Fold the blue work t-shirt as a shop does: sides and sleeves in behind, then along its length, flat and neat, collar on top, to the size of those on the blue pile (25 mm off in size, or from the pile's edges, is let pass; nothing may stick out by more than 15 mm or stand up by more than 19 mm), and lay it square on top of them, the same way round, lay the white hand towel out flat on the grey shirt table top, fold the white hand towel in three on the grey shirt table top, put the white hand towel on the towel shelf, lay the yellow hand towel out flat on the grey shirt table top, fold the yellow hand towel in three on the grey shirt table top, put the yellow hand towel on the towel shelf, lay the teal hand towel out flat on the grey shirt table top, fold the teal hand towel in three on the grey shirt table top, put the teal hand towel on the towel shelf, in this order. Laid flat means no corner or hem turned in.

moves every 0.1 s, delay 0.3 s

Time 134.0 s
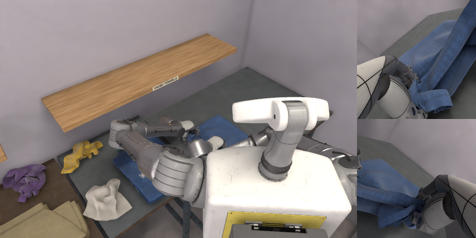C543 R548764479522595522569469566000t518548631i526565635m507565636r489561632e603698440 L520782518513599510420516442047t513482634i525418635m507419635r488418631e449691437

Rt503527485 L503504498502501498500t504462488i498520495m499511497r500503500
Rt503527485 L504502499t503469489i498518496m499512498r500504500
Rt503527485 L503502498502500498500t500484494i499514497m500511499r500507500
Rt503527485 Lt499489497r500507500
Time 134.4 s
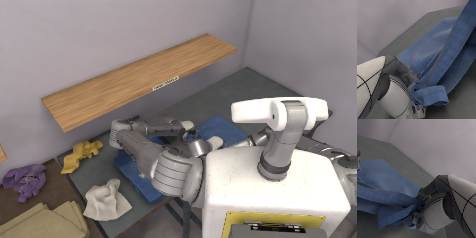C543 R548765479522595522569469566000t518548631i526565635m507565636r489561632e603698440 L520783518514598510420517442015t518458629i524429633m507424633r488423631e449692437

Rt503527485 L501503498501499498500t499491497m500508498r500506500
Rt503527485 L501503498501500498500t499492498m500508499r500505500
Rt503527485 L502503498502500498500t499494499i499510498m500507499r500505500
Rt503527485 L502503499502500498500t499493498
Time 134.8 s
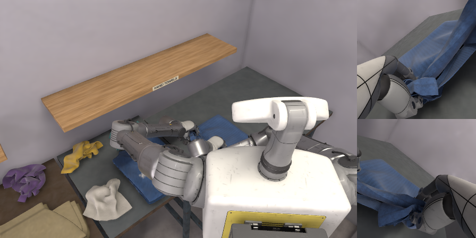C543 R548764479522595522569469566000t518548631i526565635m507565636r489561632e603698440 L521782518517598513421521443007t518454629i524432634m507429634r488430632e449693437

Rt503527485 L502503499502500498500t500491497i499510498m500506499r500504499
Rt503527485 L502503499503500497500t501485494i499512496m500508498
Rt503527485 L502503499503500496500t501483493i499513495
Rt503527485 L503503499503500496500t502476489i498517493m499510496r500503500
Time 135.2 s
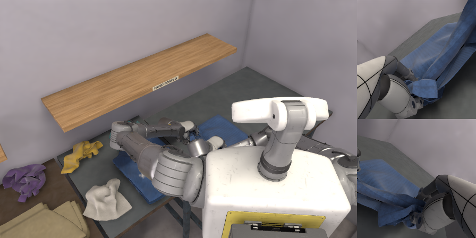C543 R548764479522595522569469566000t518548631i526565635m507565636r489561632e603698440 L522782519521596516422527444007t518456631i524434634m507432634r488434632e449693436

Rt503527485 L503502499502500497500t502476488i498518493
Rt503527485 L503501500t502476488m499510496
Rt503527485 L503501501t502476488m500510496r500502499
Rt503527485 L503501501500500500500t502476488i498519492
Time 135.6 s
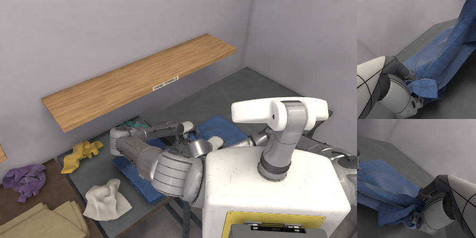C543 R548765479522595522569469566000t518548631i526565635m507565636r489561632e603698440 L522782519527594520423533445005t518455630i524434634m506434634r488436632e448699433

Rt503527485 Lt502476488m500510496r501502500
Rt503527485 Lt502476488
Rt503527485 Lt502475488r500503500
Rt503527485 Lt502475488m499511496
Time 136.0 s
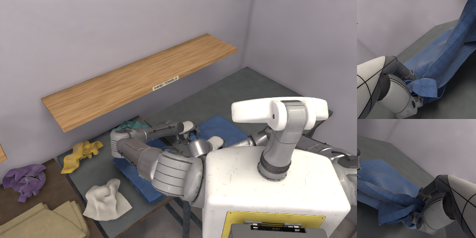C543 R548765479522595522569469566000t518548631i526565635m507565636r489561632e603698440 L523782520528594520424534445004t518455630i525434635m507434634r488436632e449700432

Rt503527485 Lt502475488i497520492
Rt503527485 Lt502475488
Rt503527485 Lt502475488
Rt503527485 Lt502475488
Rt503527485 Lt502475488i497521492m500511496r500503499
Rt503527485 L502501499t502475488
Rt503527485 L502499499t502474488
Rt503527485 L500496499t503473487m500511495
Rt503527485 L499492499t503473486i499521491m500512495
